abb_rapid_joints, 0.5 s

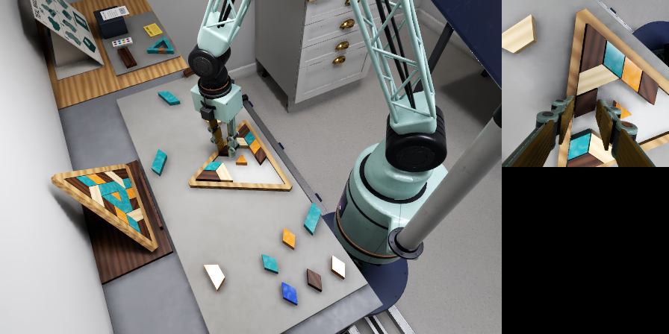R joints -3 25 132 5 27 104, 552 40 56, -6 3 -100, -96 26 7, 39. Torso joints 72. Base. Camera 250 681 926, 19 -55 -81, -95 -30 -1
MoveAbsJ [-3.0,25.2,131.7,4.7,26.5,103.8], vmax, fine, tool0;
g_MoveTo 39.5;
Set_torso [71.9];
Set_base [0.0,0.0,0.0];

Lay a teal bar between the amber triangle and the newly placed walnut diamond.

MoveAbsJ [-3.4,23.7,129.8,4.4,29.5,103.1], vmax, fine, tool0;
g_MoveTo 50.5;
Set_base [-0.1,0.1,0.0];
